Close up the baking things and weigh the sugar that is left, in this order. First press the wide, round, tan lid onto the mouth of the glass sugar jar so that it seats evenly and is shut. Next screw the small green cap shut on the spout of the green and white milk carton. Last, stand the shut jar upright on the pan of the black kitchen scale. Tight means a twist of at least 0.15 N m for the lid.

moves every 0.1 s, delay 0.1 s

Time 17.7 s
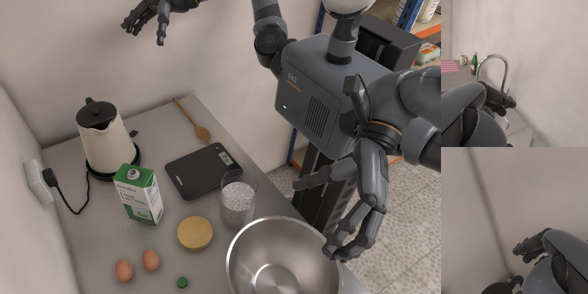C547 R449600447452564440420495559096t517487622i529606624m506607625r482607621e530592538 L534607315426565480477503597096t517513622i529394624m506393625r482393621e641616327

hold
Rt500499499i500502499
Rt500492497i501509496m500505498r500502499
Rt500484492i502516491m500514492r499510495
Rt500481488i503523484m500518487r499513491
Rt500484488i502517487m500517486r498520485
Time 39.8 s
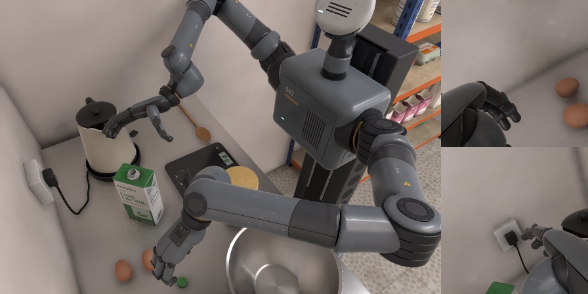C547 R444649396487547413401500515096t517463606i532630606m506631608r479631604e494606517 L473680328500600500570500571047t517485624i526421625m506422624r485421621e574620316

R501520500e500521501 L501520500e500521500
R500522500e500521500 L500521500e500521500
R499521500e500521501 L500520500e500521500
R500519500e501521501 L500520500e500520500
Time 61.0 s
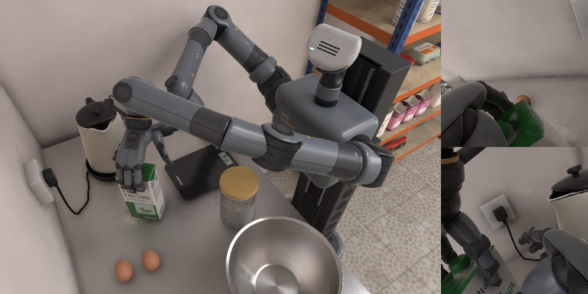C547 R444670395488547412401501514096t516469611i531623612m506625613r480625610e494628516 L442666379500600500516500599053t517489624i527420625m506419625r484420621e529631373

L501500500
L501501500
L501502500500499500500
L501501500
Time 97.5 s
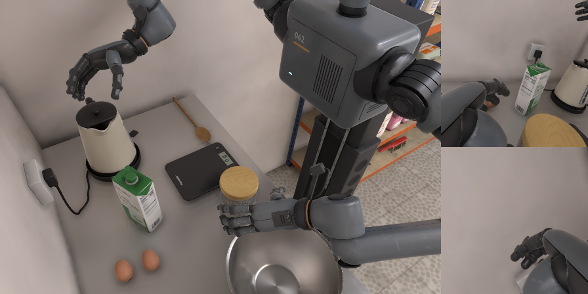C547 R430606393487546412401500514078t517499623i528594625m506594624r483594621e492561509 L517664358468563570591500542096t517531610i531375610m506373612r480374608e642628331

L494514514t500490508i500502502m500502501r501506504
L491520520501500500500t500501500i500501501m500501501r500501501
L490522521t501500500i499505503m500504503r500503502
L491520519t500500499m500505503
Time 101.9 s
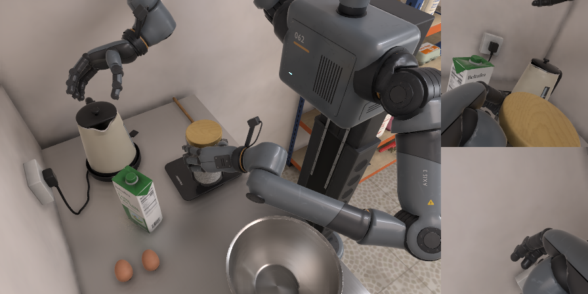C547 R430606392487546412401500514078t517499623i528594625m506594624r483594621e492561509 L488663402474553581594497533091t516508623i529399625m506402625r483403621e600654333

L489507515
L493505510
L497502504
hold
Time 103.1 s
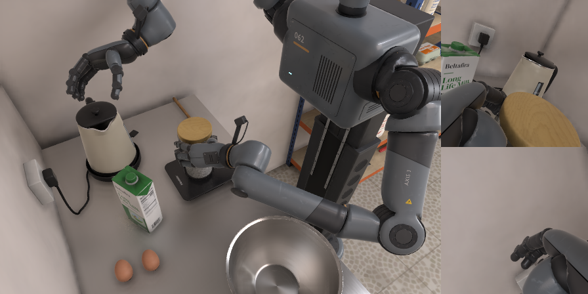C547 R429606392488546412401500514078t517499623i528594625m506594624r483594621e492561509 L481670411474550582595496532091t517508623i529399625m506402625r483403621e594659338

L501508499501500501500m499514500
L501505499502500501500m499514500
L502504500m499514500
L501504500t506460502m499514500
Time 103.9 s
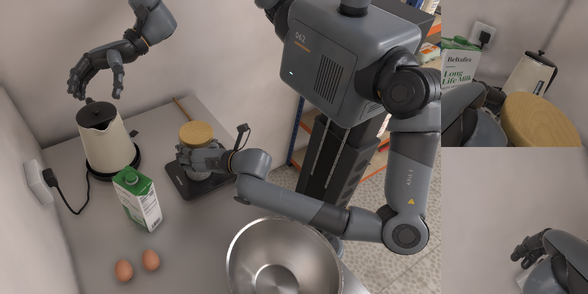C547 R430605393487546412401500514078t517499623i528594625m506594624r483594621e492561509 L481673411472548583595499532091t518508623i529399625m506402625r483403621e595659338

Lt501490502i500506501m500504500
L500504501t500501500i500499500m500499500
Lt500501500i500499500m500499500r500498500
L500502500t500501500i500499500m500498500r500497500
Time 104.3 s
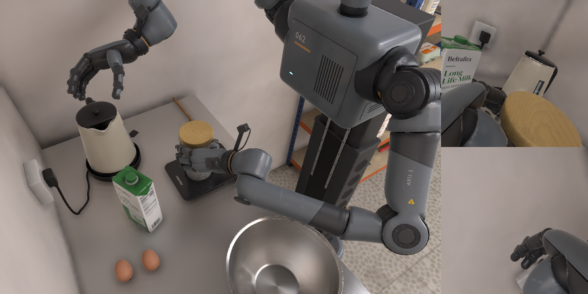C547 R430605392487546412401500514078t517499623i528594625m506594624r483594621e492561509 L482674411472548583595499532094t518510623i529397624m506401625r483403621e595659338

Lt501500500i500499500m500498500r500497500
L500500501t500503499i500496498m500493500r499493500
Lt499509495i501487493m500487496r499487497
L501499499t498515492i502483488m500484493r499486495
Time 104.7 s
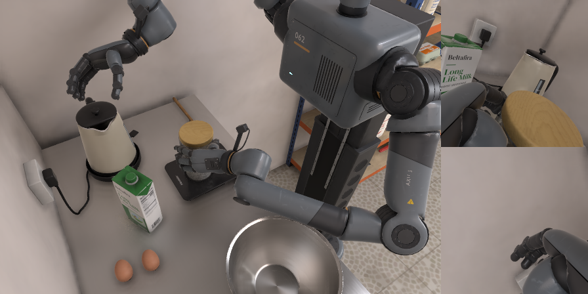C547 R430606392487546412401500514078t517499623i528594625m506594624r483594621e492561509 L481674411473548584595498532096t519513622i529395624m506398625r482398621e595659338

L503496494t499511494i502483487m500487493r499490494
L504492487t499505498i501495495r499492495
L507487479i500501501
L509483472e514485484
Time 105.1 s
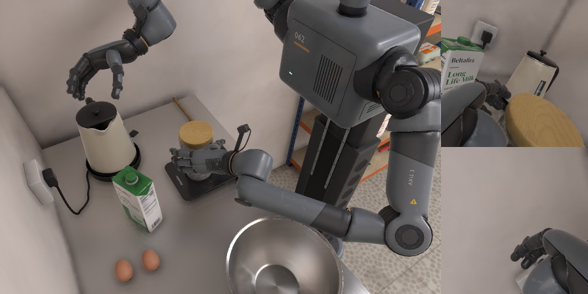C547 R430605393487546412401500514078t517499623i528594625m506594624r483594621e492561509 L482672409473548583595497532096t517526615i531378612m506381618r481384615e597657336

L511478468
L512476468
L512474467
L511473467t500499500
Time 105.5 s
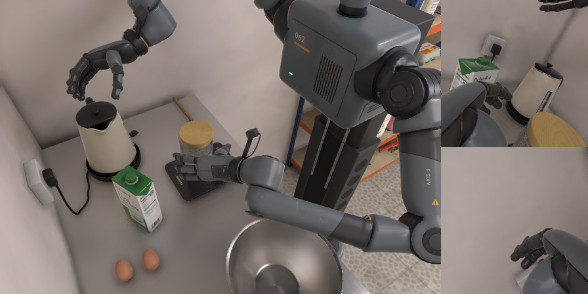C547 R430605392488546412401500514078t517499623i528594625m506594624r483594621e492561509 L487663395473548583595498532096t517526616i530381616m506380617r481381614e603649328

L509477472
L507483480500501501500
L503491490
L501498497
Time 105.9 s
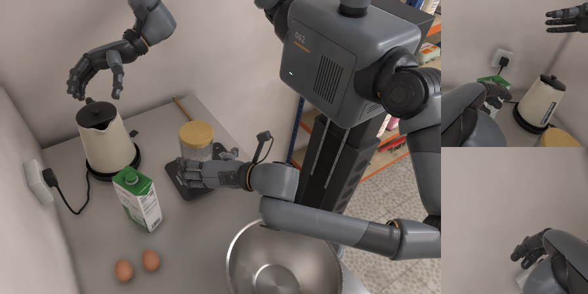C547 R430605392488546412401500514078t517499623i528594625m506594624r483594621e492561509 L491653383473548583595498532096t517526616i530381616m506380617r481381613e610642324

hold
hold
hold
hold
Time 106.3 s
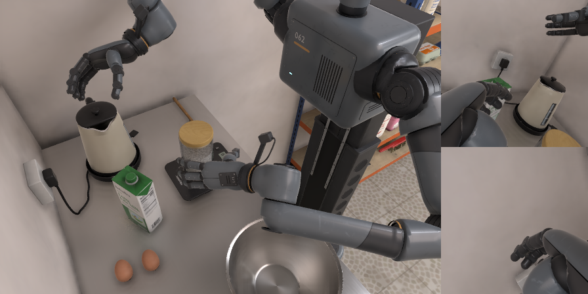C547 R430606393487546412401500514078t517499623i528594625m506594624r483594621e492561509 L491653382473548583595498532096t517526616i530381616m506380617r481381613e611641324

hold
hold
hold
hold
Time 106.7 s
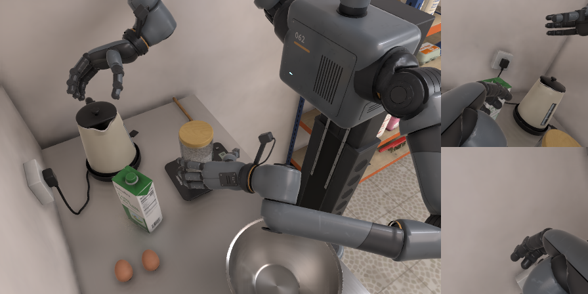C547 R430605392487546412401500514078t517499623i528594625m506594624r483594621e492561509 L491653382473548583595498532096t517526616i530381616m506380617r481381613e611642324

hold
hold
hold
hold
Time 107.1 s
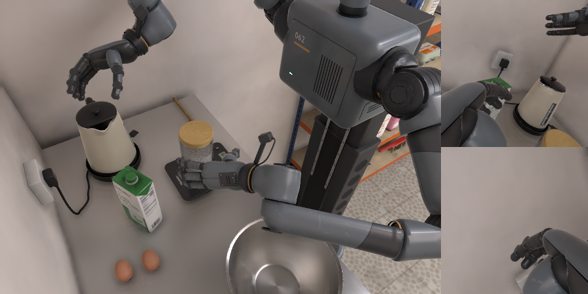C547 R430605393487546412401500514078t517499623i528594625m506594624r483594621e492561509 L491653382473548583595498532096t517526616i530381616m506380617r481381613e611642324

done
